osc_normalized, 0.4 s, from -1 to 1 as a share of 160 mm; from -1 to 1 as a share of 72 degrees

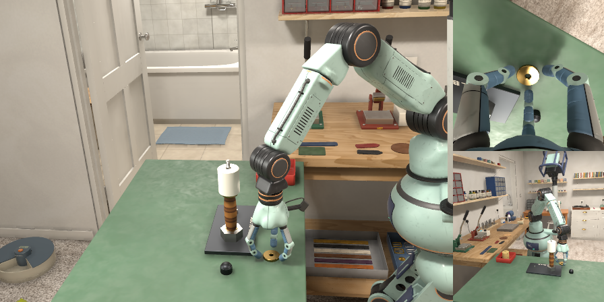R 345 395 13, 0 -1 -100, -11 99 -1, 53, tips 0 -34 147, 30 17 147, -30 18 147. Base. Camera 51 1406 765, 34 -85 -41, -94 -35 -5

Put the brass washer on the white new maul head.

[0.003, 0.003, -0.034, 0.000, 0.000, 0.000, 0.49, 0.000, 0.058, 0.000, -0.044, -0.025, 0.000, 0.043, -0.025, 0.000, 0.000, 0.000, 0.000]
